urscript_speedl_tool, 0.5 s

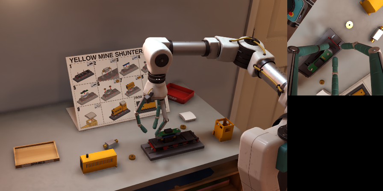R 74 772 1144, 0 100 0, -63 0 78, 36, tips 0 -24 199, 21 13 199, -21 12 199. Camera 878, 3 48 88, 100 -5 0

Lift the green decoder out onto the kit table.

speedl(in_tool([-0.089, -0.009, 0.002, 0.01, 0.00, 0.36]), a=5)
rq_move(204)
set_thumb([0.000, 0.000, 0.000])
set_index([0.000, 0.000, 0.000])
set_middle([0.000, 0.000, 0.000])
